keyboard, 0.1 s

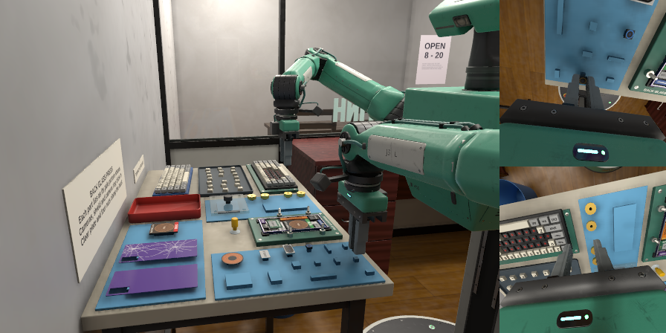R 104 260 992, 0 100 0, 15 0 -99, 36. L 207 336 609, 0 100 0, -16 0 99, 12. Base. Camera 377, 0 27 96, 100 1 0

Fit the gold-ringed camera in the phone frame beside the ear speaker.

L> a6 r6 w4 x2
